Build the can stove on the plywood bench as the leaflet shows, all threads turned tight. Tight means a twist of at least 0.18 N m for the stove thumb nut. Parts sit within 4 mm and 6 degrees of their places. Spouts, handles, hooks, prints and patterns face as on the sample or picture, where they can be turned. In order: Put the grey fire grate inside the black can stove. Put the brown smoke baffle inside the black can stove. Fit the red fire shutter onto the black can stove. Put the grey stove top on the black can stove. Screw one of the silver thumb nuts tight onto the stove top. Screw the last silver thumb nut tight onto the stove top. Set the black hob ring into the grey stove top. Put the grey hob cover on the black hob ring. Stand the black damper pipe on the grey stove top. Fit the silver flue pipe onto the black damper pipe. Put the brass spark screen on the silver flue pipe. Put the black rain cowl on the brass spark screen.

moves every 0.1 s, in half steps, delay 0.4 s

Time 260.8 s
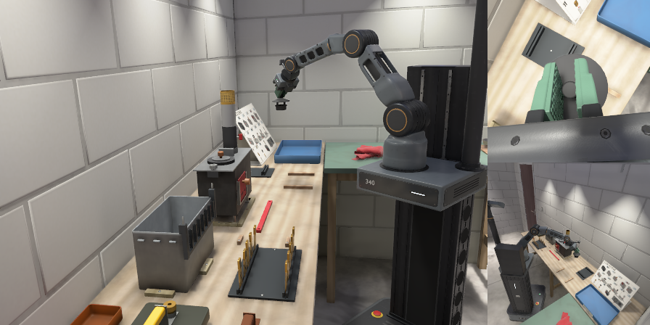C515 R536553736470571563590499544016e601501637

R445454417499490502500
R445458417500490500500
R443458416500488500500
R443460416498488499500
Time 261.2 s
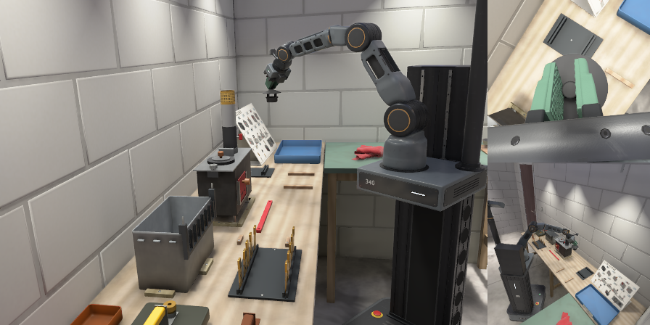C515 R524541719465571561586499551016e601497628

R446460417498488499500
R446462417500490500500
R447464416499490502500
R445466415499488502500
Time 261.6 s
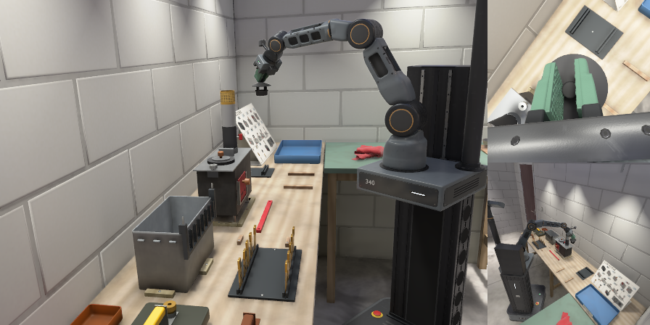C515 R512532700460571558582500557016e600495621

R446468417500488500500
R446472417500490500500
R446476419500490500500
R445480421500490500500
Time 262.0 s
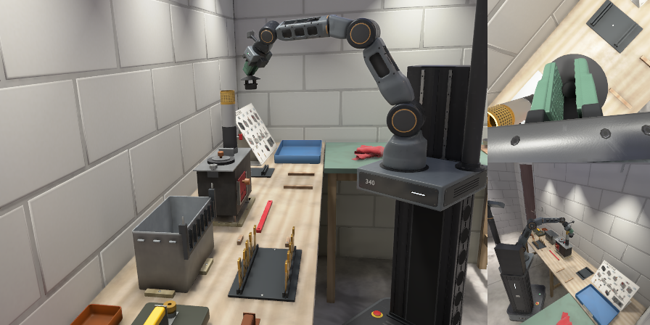C515 R501524682456571554577500563016e598494616

R448490431500490500500
R454500443500492500500
R470510466
R484514484500498500500
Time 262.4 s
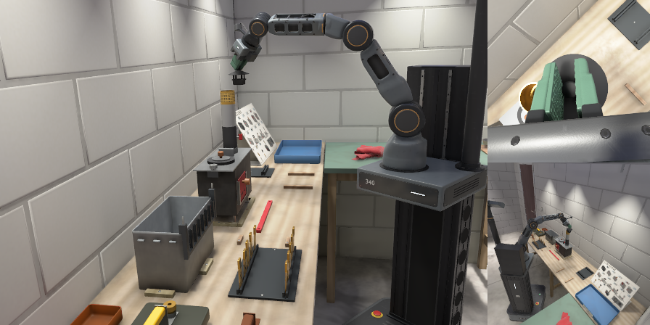C515 R489517665452571551572500569016e592497612

R495510496
hold
hold
hold
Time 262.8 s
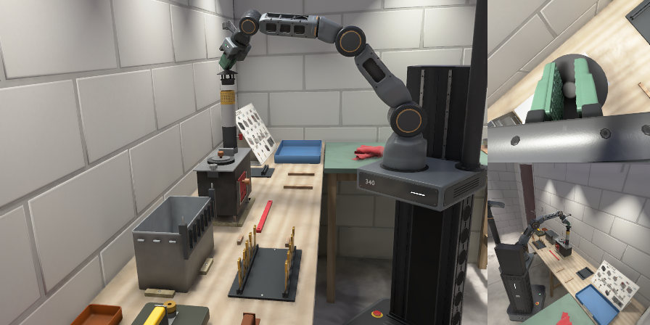C515 R479517652449572548568500573016e585501609

hold
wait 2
R502500501
hold
hold
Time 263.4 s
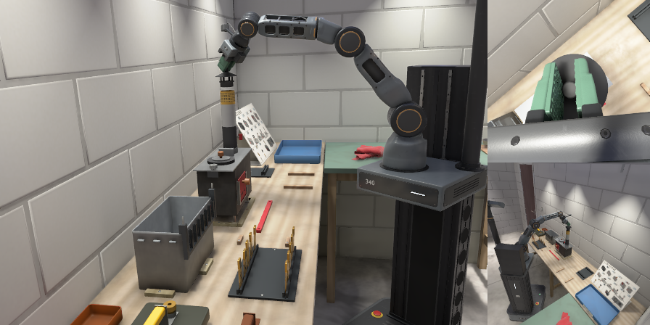C515 R479519652449572548568500573016e585501609

hold
R501508498
R503516499499500502500
R503518499
R503518499
R501516498
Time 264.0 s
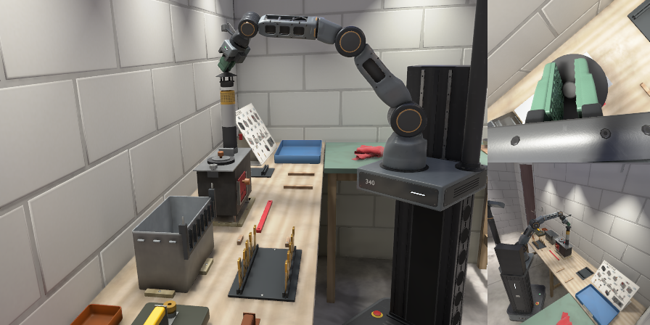C515 R479519652449572548568500573016e585501609

R501514498
R500514500
R500516500
R500518500
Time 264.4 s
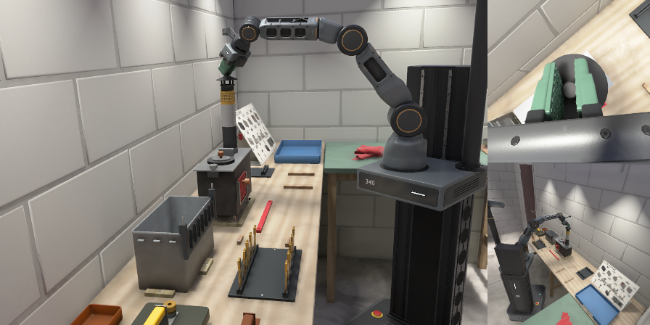C515 R479522652448571548568500573016e587499609

R500518500
R500516500
R499516502
hold
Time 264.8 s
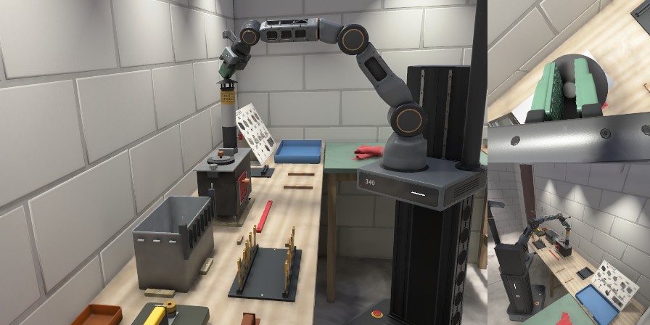C515 R479525652448571547568501573016e587499609

R497518501
hold
hold
R497514501
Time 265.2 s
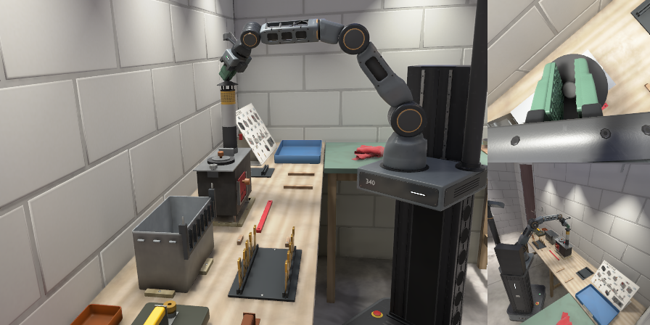C515 R480526651448571548568501573016e588499609

R497510501
R497506501
R497502501
R499500502
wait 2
R500500500501500498516
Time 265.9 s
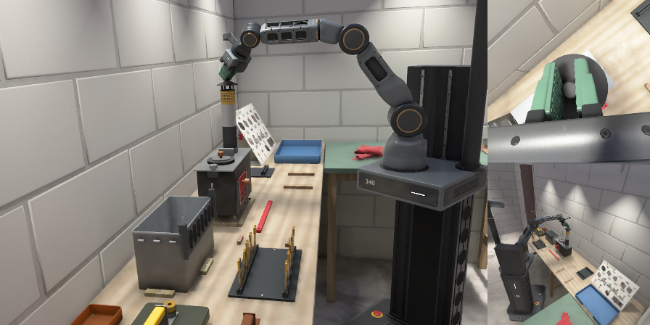C515 R479526651448571548568501573016e588499609

hold
hold
R502500501500500500500
hold
R500500500
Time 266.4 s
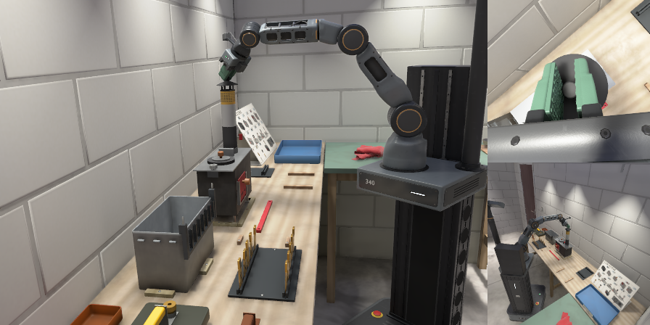C515 R479526652448571547568500573016e587499609

hold
hold
hold
R503488497
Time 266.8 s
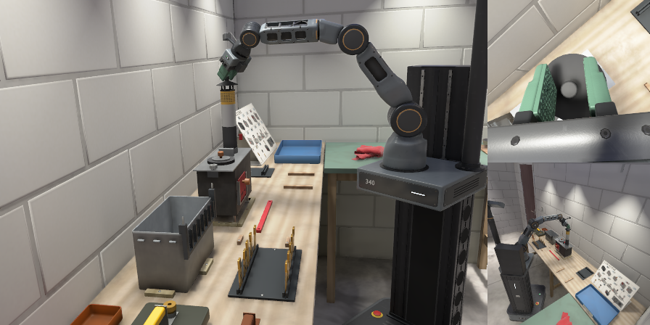C515 R479526652448571547568501573032e587499609

R509474493
R529456485
R550444478
R572446470
R585456469
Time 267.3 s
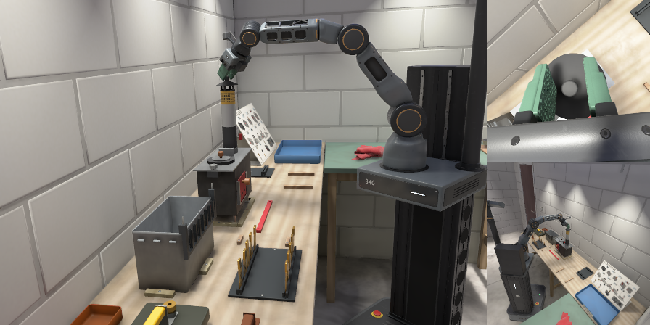C515 R480525651449571547568500573032e587499609

R582466472
R569474478
R546484484
R527492490
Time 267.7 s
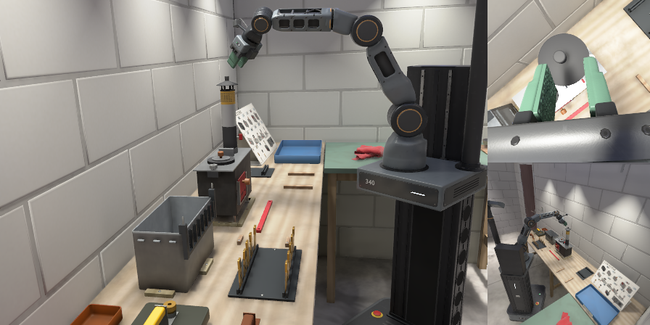C515 R492514646448571547568501573032e597493606

R512498496
hold
R500500500
hold
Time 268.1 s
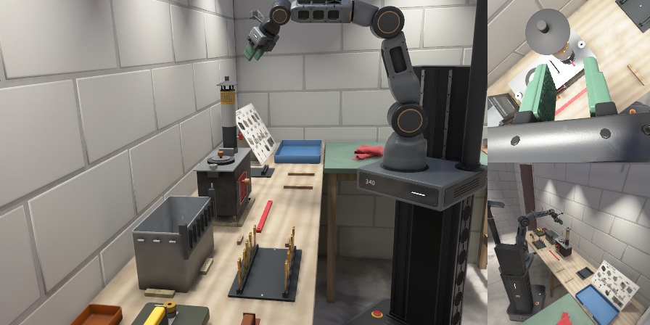C515 R505509642448571548568501573032e612487603

hold
hold
hold
hold
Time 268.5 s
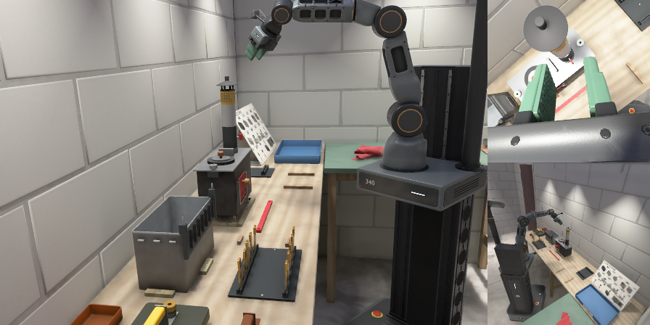C515 R506509641448571547568500573032e614487602

hold
hold
hold
hold
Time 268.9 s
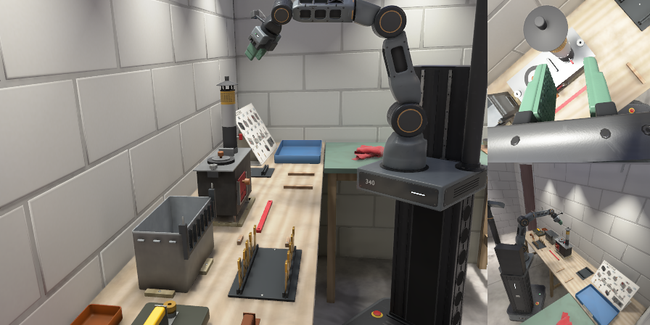C515 R506509641448571547568500573032e614487602

hold
hold
hold
hold
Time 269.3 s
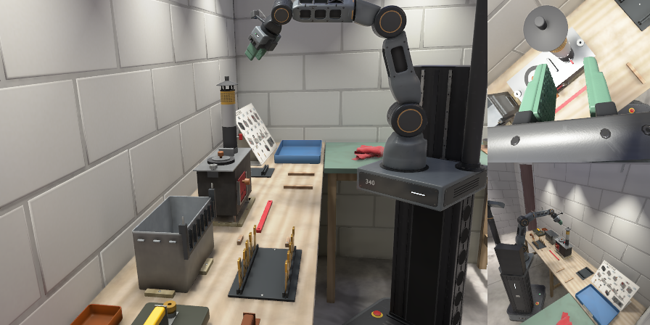C515 R506509641448571547568500573032e614487602

done
